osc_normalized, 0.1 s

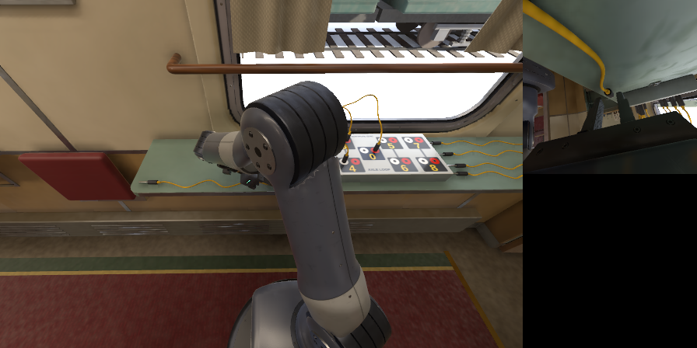R 416 100 26, -1 -82 -58, 100 -1 0, 26. Base. Head 0 50. Camera 18 154 521, 65 0 -76, 0 -100 0

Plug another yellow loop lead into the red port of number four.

[0.001, -0.006, -0.020, 0.000, 0.000, 0.000, 0.52, 0.000, 0.000, 0.000, 0.000, 0.000]
